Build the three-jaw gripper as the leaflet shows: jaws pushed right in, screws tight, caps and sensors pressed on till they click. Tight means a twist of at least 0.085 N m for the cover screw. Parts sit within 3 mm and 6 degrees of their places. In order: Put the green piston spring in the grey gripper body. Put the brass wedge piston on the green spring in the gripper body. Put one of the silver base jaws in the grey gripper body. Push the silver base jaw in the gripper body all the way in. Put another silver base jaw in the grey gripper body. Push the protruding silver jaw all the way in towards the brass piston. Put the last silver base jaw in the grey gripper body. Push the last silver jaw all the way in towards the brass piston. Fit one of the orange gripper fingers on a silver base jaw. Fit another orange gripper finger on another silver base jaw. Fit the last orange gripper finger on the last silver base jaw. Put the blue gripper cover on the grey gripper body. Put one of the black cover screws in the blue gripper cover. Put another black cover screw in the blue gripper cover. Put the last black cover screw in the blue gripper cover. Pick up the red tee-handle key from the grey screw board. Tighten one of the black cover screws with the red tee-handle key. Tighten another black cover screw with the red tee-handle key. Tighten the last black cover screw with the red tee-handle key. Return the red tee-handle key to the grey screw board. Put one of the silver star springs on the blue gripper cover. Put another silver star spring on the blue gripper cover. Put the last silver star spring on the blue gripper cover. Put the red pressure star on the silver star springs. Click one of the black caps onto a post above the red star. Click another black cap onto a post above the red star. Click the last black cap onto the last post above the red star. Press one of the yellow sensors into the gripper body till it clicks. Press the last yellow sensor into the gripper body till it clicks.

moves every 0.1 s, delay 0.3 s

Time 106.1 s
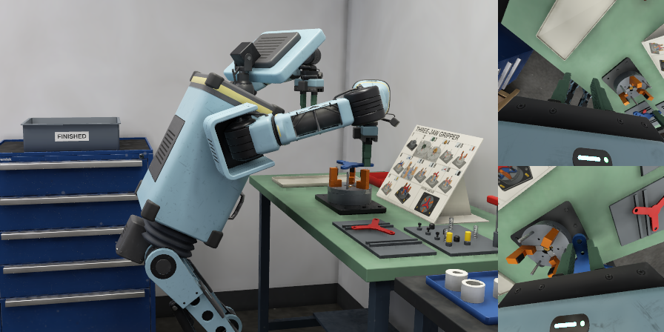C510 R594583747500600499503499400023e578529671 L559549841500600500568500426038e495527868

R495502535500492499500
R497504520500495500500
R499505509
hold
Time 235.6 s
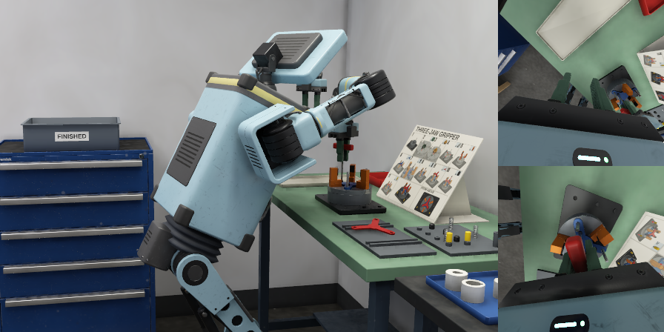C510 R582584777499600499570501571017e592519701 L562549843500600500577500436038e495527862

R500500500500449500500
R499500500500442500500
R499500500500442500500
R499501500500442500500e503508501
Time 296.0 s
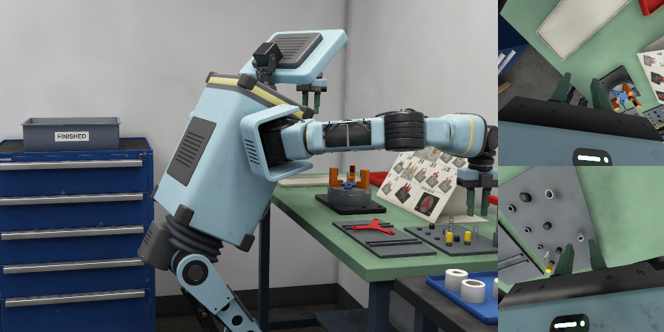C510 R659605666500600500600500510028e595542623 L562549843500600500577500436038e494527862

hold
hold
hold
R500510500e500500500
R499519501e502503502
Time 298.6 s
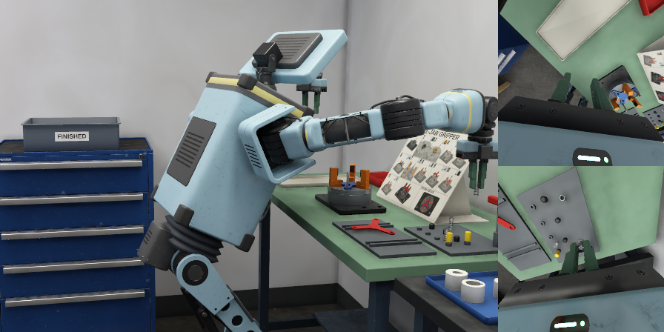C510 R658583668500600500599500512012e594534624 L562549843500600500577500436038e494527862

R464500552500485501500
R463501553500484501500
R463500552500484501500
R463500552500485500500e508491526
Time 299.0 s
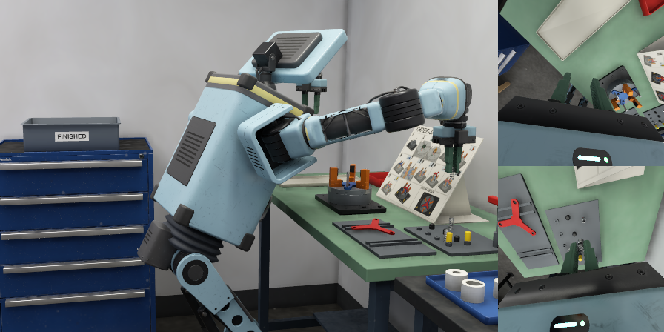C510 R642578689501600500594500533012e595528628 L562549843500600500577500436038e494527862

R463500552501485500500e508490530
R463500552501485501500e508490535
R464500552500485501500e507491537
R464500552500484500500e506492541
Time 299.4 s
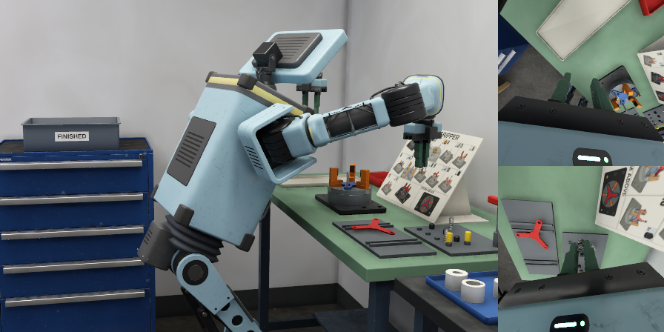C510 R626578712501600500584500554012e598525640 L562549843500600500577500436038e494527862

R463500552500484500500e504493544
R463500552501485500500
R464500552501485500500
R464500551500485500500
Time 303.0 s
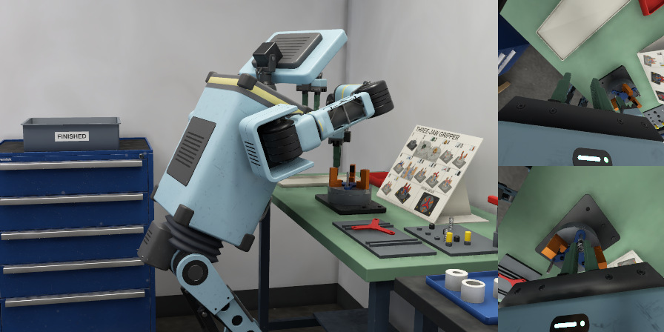C510 R578592780499600499529501596012e594528705 L562549843500600500577500436038e494527862

hold
R500502500
hold
hold
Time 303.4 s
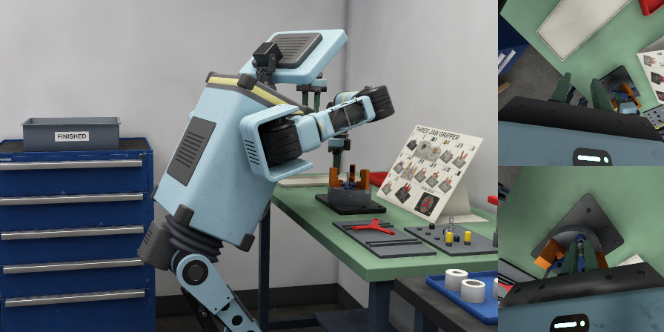C510 R578598780499600499529501596012e594530706 L562549843500600500577500436038e494527862

R500500500500500500510
R500500500500500500508
hold
hold
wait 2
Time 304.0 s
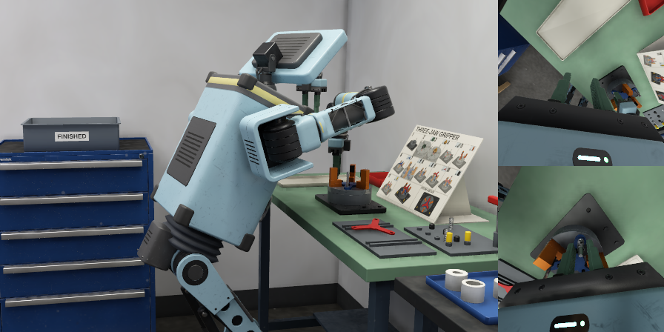C510 R578598781499600500529501596021e594530706 L562549843500600500577500436038e494527862

R500494500
R500483500
R501472496500501500500
R504466490500502499500
R510471478500505500508
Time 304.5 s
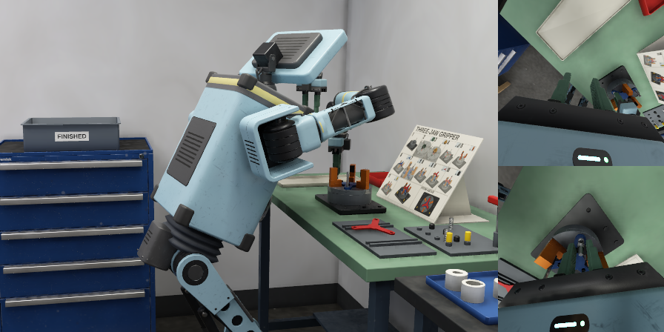C510 R578595780499600499529501596020e594529706 L562549843500600500577500436038e494527862

R518482462500508500500
R523493450500510500500
R525498446500511500500
R525500445500512500500
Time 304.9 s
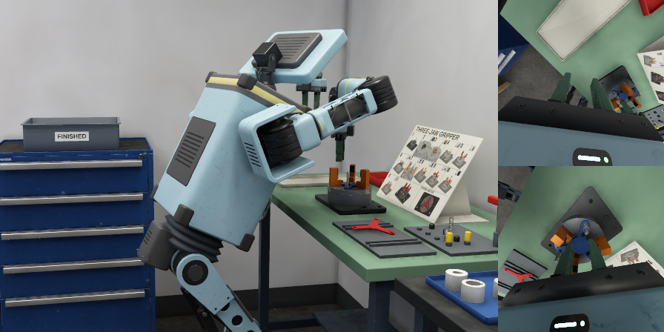C510 R582583771500600500536500593028e596522695 L562549843500600500577500436038e494527862

R525500444500512501500e507498441
R525500444499511501500e502498443
R526500444499512500500
R525501445499512500500
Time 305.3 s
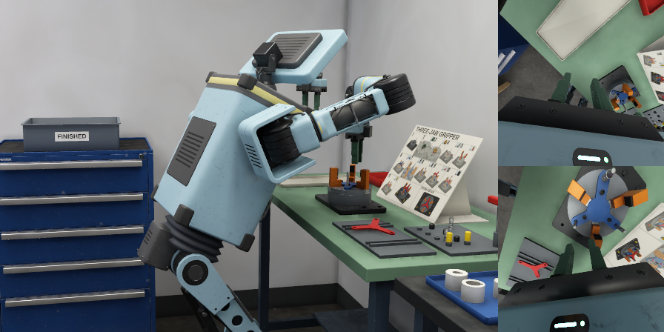C510 R593583747500600501551500586028e601521670 L562549843500600500577500436038e494527862

R525500445500511500500
R526500444500511500500
R525500445499512500500
R525500445499512500500e483510453
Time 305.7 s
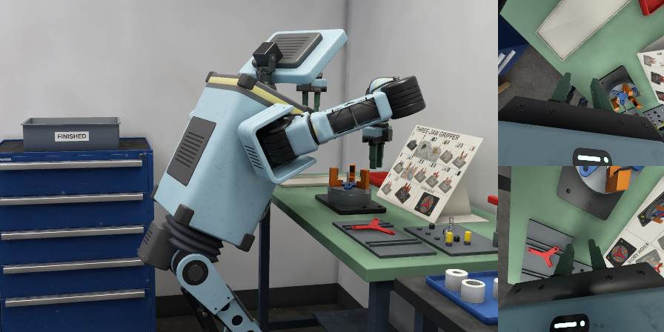C510 R604583723500600500565500576028e600523645 L562549843500600500577500436038e494527862

R525500445500511500500e481511457
R525500445500511500500e480513460
R525500445499512500500e481514466
R526500444499512500500e480515468
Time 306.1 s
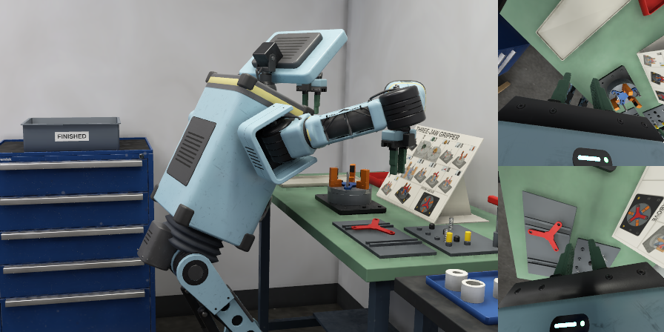C510 R614583702500600500576500565028e595527629 L562549843500600500577500436038e494527862

R525501445499512500500e481513473
R525502446500511500500e482512477
R524505449500511500500
R520516457499509499500
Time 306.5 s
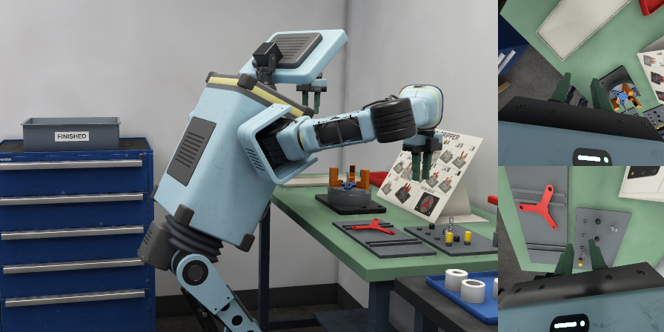C510 R626583675500600500588500548028e584535610 L562549843500600500577500436038e494527862

R513531471499506499500
R507541484499503500500
R504543494
R501535499
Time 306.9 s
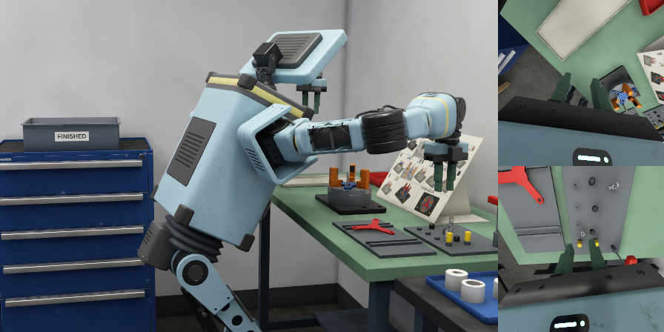C510 R634588658500600500593500537028e579539604 L562549843500600500577500436038e494527862

R500524501
R500513501
R500506500
R500502500
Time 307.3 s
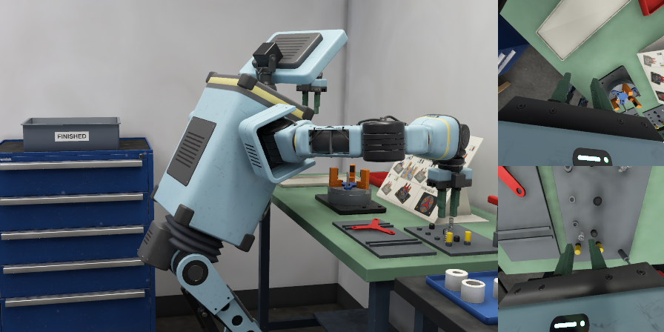C510 R635604655500600500593501536028e578545603 L562549843500600500577500436038e494527862

hold
hold
hold
hold
hold
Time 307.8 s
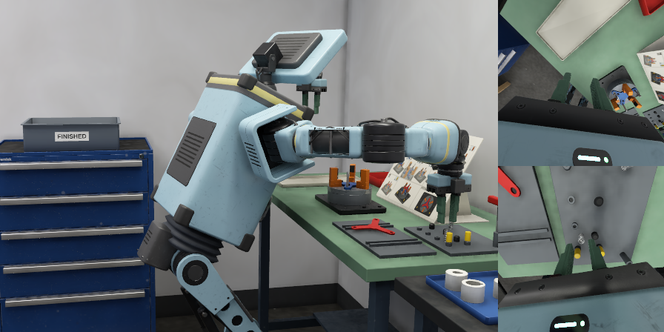C510 R635607655500600500593500536028e578546603 L562549843500600500577500436038e494527862

R500510500e500499501
R500520500e501501501
R501521500e502503500
R500517500e501503501
R500509500
hold
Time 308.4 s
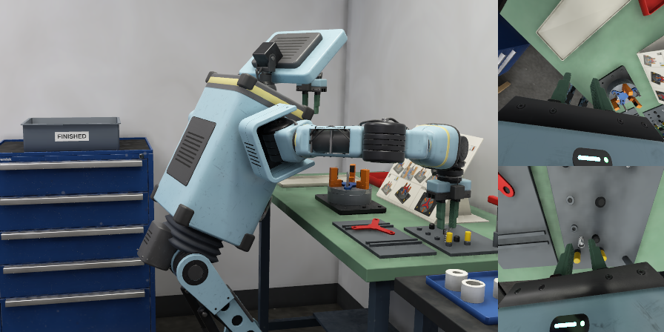C510 R635613655500600500593500536028e579546603 L562549843500600500577500436038e494527862

hold
R500500500500501500479
hold
hold
hold
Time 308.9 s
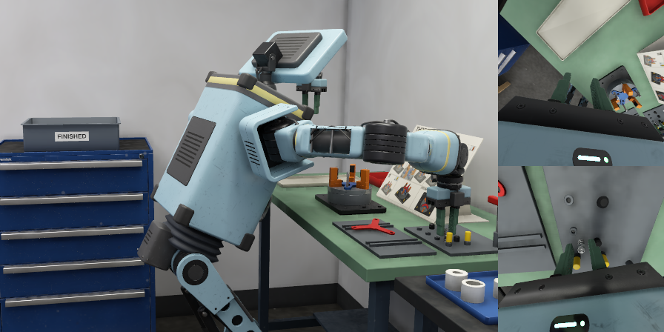C510 R635615655500600500593500535028e579547603 L562549843500600500577500436038e494527862

hold
hold
R500488500
R500474500
R500457500
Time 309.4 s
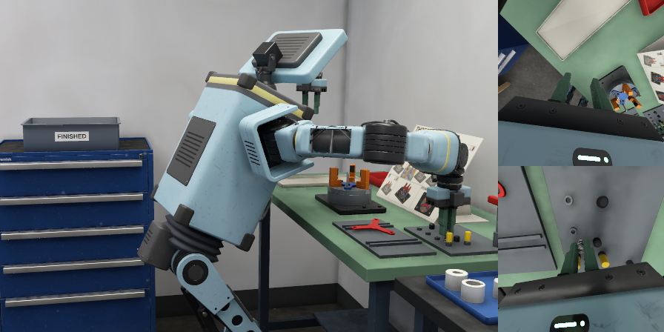C510 R635615655500600500594500535012e579547603 L562549843500600500577500436038e494527862

R499446501500499500500
R498442503
R496445507500498500500e502483505
R489458521500493501500e505483508
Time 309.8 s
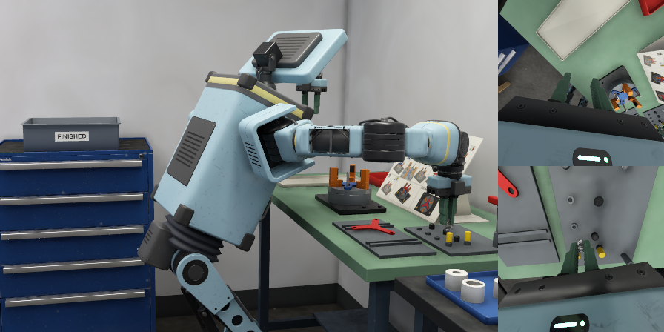C510 R635602655500600500594500535012e578544603 L562549843500600500577500436038e494527862

R482473535500488501500e509484512
R476488547499484500500e512486515
R473496554500482500500e516485521
R472500556500481500500
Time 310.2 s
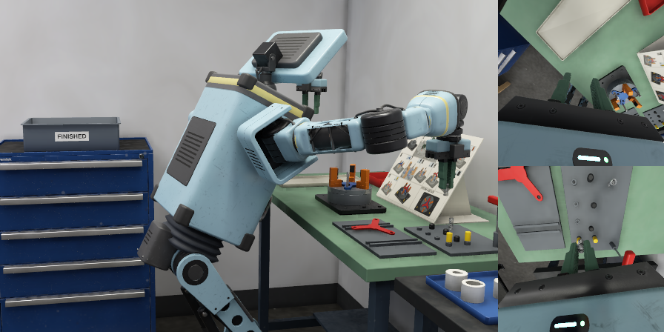C510 R633582659500600500592499540012e579538605 L562549843500600500577500436038e494527862

R472500556501481500500
R471501556501481501500
R471500556500481501500e520484538
R471500557500481500500e519483543
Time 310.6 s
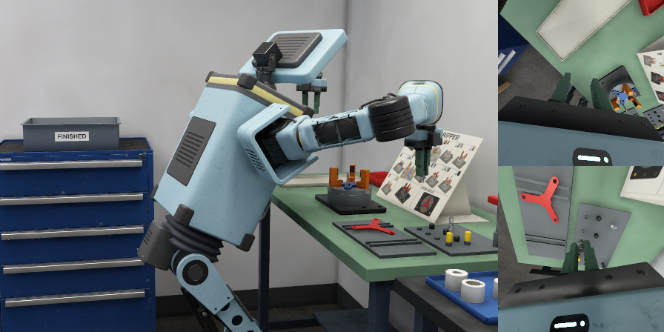C510 R622579681501600499578500562012e586532613 L562549843500600500577500436038e494527862

R471500557501481500500e517485546
R471501556501481501500e515487551
R472500556501481500500
R472500557500481500500
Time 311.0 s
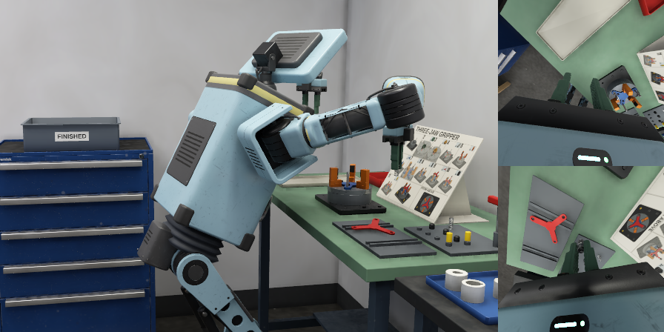C510 R609579705500600499558500582012e594525630 L562549843500600500577500436038e494527862

R472500556500482500500
R473500553501483500500
R475500548501484500500
R480501539501487500500
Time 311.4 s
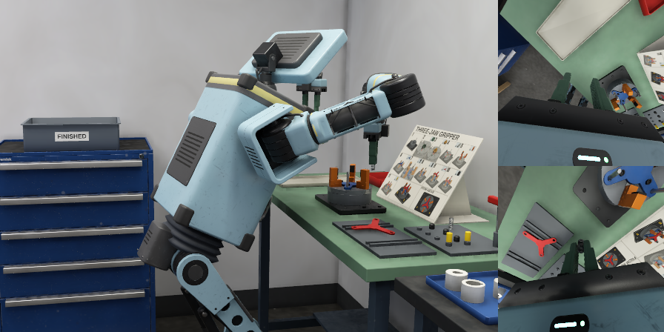C510 R595579733500600499529501596012e601520659 L562549843500600500577500436038e494527862

R485503529500490500500
R492505517500494500500
R497506507
R500504501501499500500
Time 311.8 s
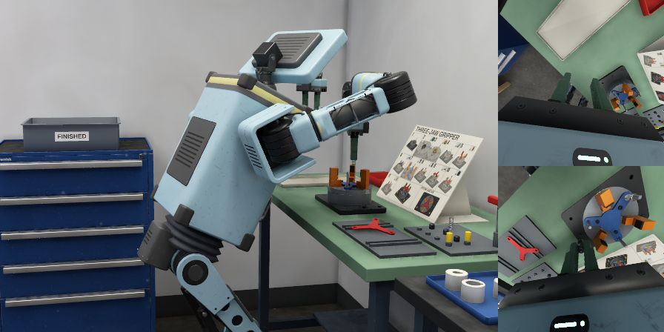C510 R586579750500600499509501600012e601520675 L562549843500600500577500436038e494527862

R500502500
hold
hold
hold
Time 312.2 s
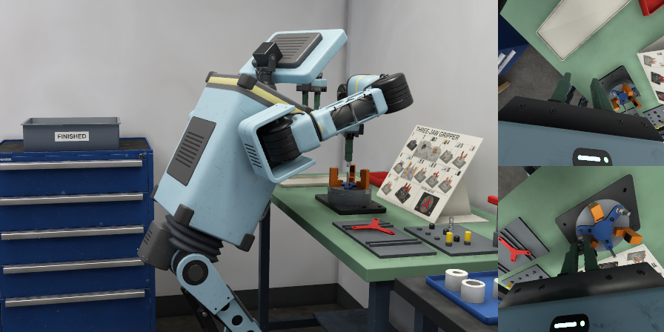C510 R584581755500600500503500600012e600521680 L562549843500600500577500436038e494527862

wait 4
R499505500500501500500
R499510499e500501501
R499511499
R500508500
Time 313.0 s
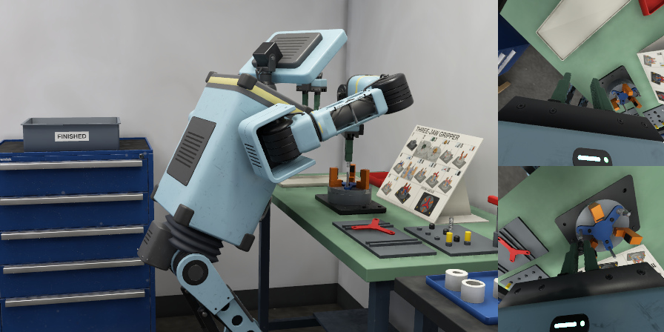C510 R584582755500600500503500600012e600521680 L562549843500600500577500436038e494527862

R500507500
R500506500
R500504500
hold
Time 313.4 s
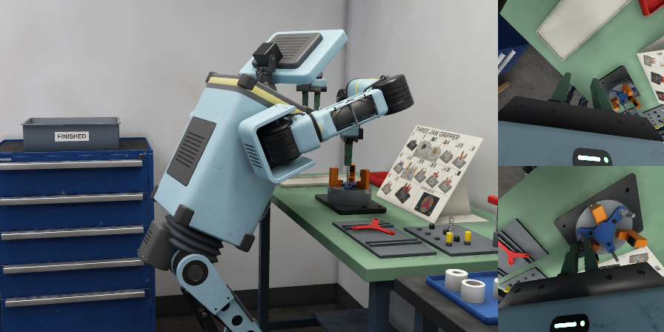C510 R583585755500600500504500600012e601522680 L562549843500600500577500436038e494527862

hold
hold
R500507500
R500515500
